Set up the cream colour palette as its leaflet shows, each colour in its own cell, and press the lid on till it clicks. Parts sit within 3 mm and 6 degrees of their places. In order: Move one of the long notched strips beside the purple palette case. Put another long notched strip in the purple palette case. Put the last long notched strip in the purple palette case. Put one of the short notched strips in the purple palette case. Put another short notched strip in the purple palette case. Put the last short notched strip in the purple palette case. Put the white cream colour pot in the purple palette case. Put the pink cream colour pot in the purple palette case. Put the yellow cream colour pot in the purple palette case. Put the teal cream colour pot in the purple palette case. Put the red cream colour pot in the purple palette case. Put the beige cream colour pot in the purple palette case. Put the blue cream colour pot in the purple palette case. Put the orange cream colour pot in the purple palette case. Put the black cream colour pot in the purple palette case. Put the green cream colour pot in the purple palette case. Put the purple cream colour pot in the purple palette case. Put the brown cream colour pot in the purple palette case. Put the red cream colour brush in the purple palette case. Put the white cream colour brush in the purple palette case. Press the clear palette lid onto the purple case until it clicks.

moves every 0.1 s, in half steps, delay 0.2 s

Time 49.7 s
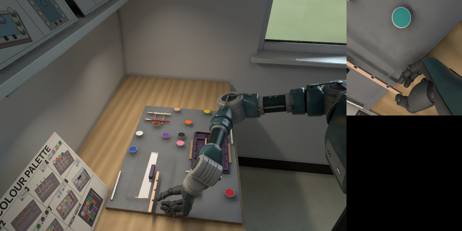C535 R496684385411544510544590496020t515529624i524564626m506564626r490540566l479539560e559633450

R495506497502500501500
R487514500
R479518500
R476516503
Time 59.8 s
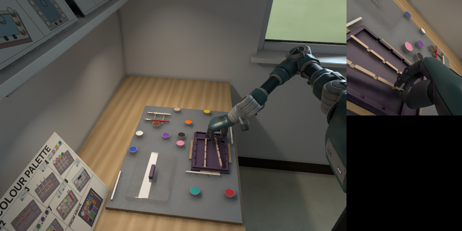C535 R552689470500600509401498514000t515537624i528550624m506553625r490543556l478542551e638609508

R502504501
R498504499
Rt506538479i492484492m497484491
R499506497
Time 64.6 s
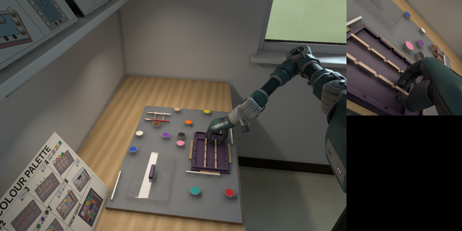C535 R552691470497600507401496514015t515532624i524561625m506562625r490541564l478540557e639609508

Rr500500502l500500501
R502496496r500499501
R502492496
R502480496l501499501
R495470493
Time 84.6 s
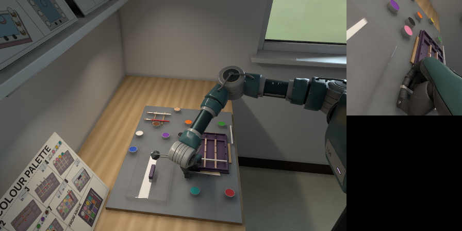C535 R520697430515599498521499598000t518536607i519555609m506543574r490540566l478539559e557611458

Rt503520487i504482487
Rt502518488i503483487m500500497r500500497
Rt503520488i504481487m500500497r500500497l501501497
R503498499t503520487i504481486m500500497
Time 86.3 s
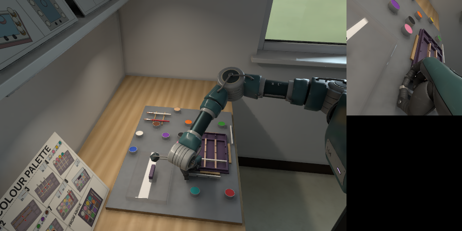C535 R519696423515599498521499598000t517537606i519553608m506545562r490542556l478542551e556611453

R500502479
R500504491
R500504496
hold
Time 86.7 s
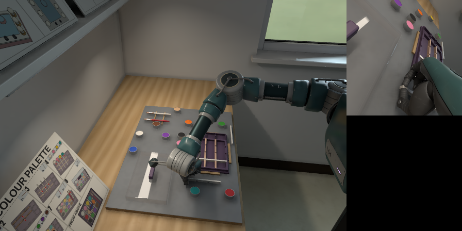C535 R519697419515599498521499598000t517537606i519553608m506545562r490542556l478542550e554612450

hold
hold
Rt502511494i502490493
Rt500501500i500499500
Rt500499500i500501500
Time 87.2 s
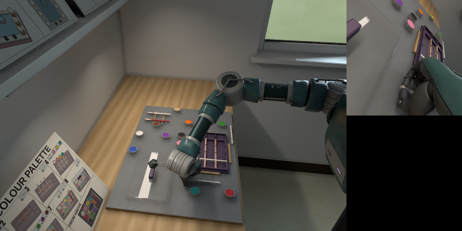C535 R519697419515599498521499598000t517537606i519553608m506545562r490542556l478542550e554613450

Rt500498500i500502500
Rt500497500i500503500
Rt500497500i500503500
Rt500494501i499508500m500499504r500500503l500499503
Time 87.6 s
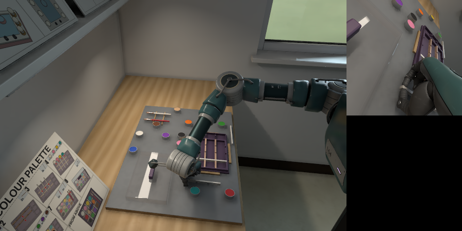C535 R519697419515599498521499598000t517535606i519555608m506545562r490542556l478542550e554613450

Rt500497500m500498507r500499503
Rt500499500m500499508r500498507l501498506
Rm500499507r500500504l500499503
Rm500500505r500499503
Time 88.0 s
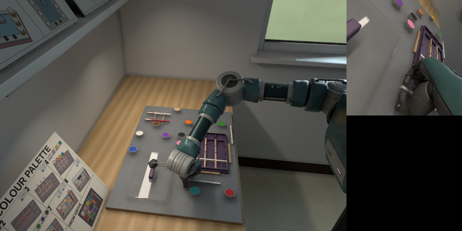C535 R519697419515599498521499598008t517530607i518562608m506544567r490542559l478541553e554613450

R504498497i500500499r500500502l500500502
Ri500499499
R501496498m500500501r500500502
Rr500500502l500500502
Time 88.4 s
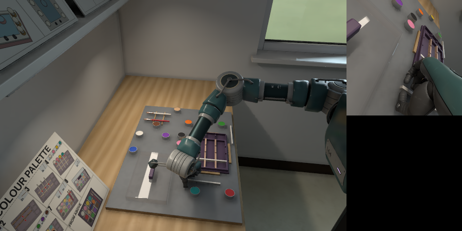C535 R519697419515599498521499598007t517531606i518563608m506543573r490541563l478540557e554613450

R501496498
R503492499
R503484499r500500501l501499501
R505474498502500501500
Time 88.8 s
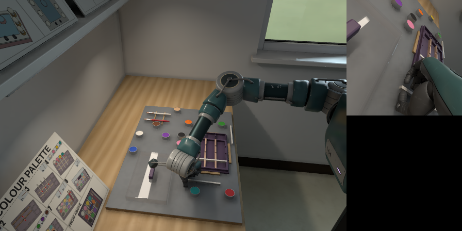C535 R519697419515599498521499598007t517531606i518563608m506543574r490541565l478540559e555612450

R511462497501500503500
R526458493502500505500e502462513
R547464493503502511500
R561478491503502515500e507462517
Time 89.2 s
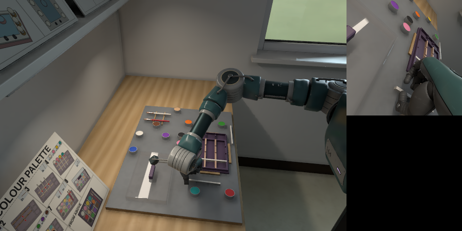C535 R520691419514599498521499598007t517531606i518563608m506543574r490540566l479539560e555607453

R567496492503502515500
R556508493502502513500
R537518494503500508500
R516514495
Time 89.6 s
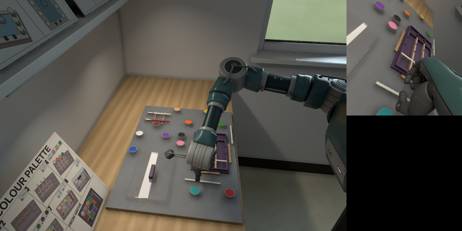C535 R532687418503600501522499598007t517531606i518563608m506543574r490540566l479539560e557602456

hold
hold
hold
R501508498500502500500
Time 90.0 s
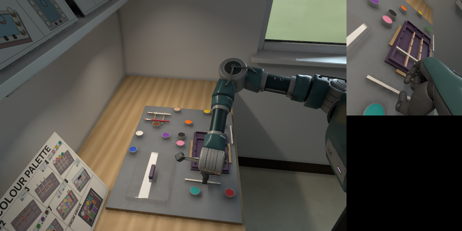C535 R535690417501600501522499598007t517531606i518563608m506543574r490540566l479539560e557603456

R500518496
R501528494500504500500
R501530494t500503500i500498500
R502524496t500505500i500495500
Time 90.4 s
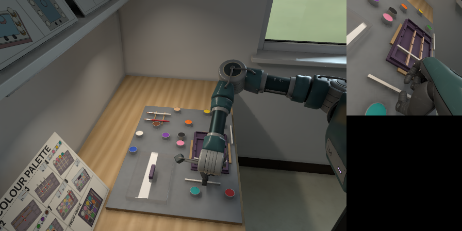C535 R535693417501600501524499597007t517531606i518563608m506543574r490540566l479539560e556605455

R503516499
R503508499i500495500
Ri500495500
Rt500501500i500495500
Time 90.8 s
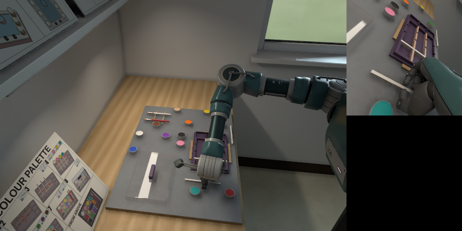C535 R535697417501600501524499597000t517536606i518558608m506543574r490540566l479539560e556608454

R501500498t500502500i500495500
Rt501501498i501497498
Rt502510493i502490493m500500498r500500498l500501498
Rt503517489i504484488m500500497r500500497l501500497
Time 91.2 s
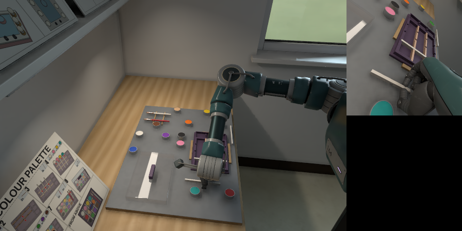C535 R535697417501600501524499597000t517536607i519554608m506543574r490540566l479539560e556608454

Rt502519488i503483487m500500497
Rt502520488i502482487m500500497r500500497l501500497
R501496498m500500497r500500497
R501492498t504520487i504481486m500500497l500500498
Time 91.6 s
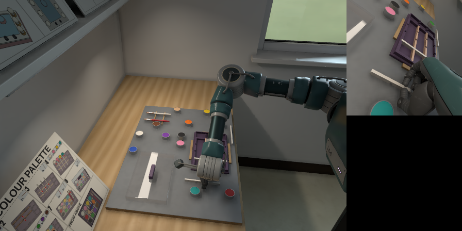C535 R535697417501600501524499597000t517537606i519554608m506543571r490540563l479539557e556608454

R501484498m500500497r500500497l500500498
R503474499
R503468499m500500497r500500497l500501498
R503478499
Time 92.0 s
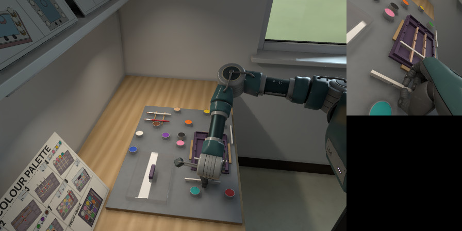C535 R535694417501600501524499597000t517537606i519554608m506543567r491540560l479539554e556606455

R502490496
Rm500501498r499501499l500501499
hold
R501498498
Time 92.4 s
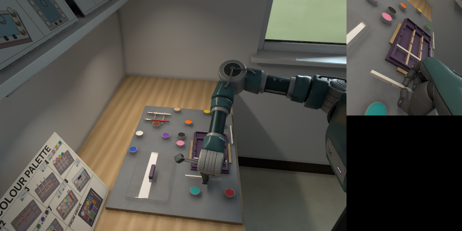C535 R535691417501600501524499597000t517537606i519554608m506544565r490540558l479540552e556604456

R503490504m500501499r500501499l500501499
R507482513
R514476534502500501500
R519476558r500501499
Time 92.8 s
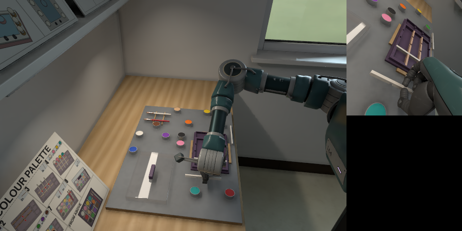C535 R535690418501600501524499597000t517537606i519554608m506545563r490542557l478542551e557603457

R524480580
R529488592502500501500
R531498595
R530504593503500499500
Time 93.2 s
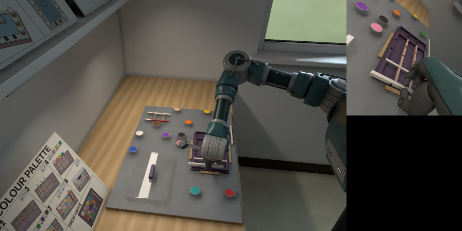C535 R540686433500600502524498597000t517537606i519554608m506545563r490542556l478542551e565599471

R528512585504500500500
R524520571
R517524545
R509520523
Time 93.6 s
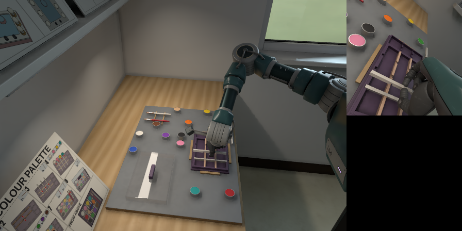C535 R546688452500600503524497597000t517537606i519554608m506545563r490542556l478542551e575598483

R503512506
R502504501
hold
hold
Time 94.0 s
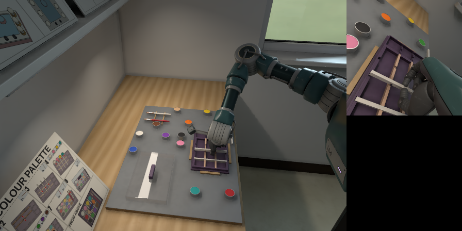C535 R547692455500600504524496597000t517537606i519554608m506545563r490542556l478542551e577600485

R501504498e504508505
R501508498501500503500e504512505
R502508496
R502504496
hold
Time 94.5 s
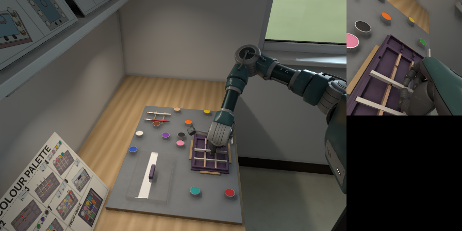C535 R547693455499600504524496597000t517537606i519554608m506545563r490542556l478542551e577602485

R504502497
R503502499
R502504501
hold
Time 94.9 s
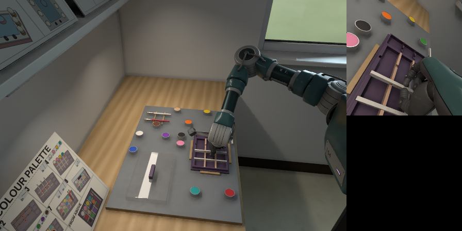C535 R547693455499600504524496597000t517537606i519554608m506545563r490542556l478542551e577602485

R500502500
R501502498
R502502496
R502502496
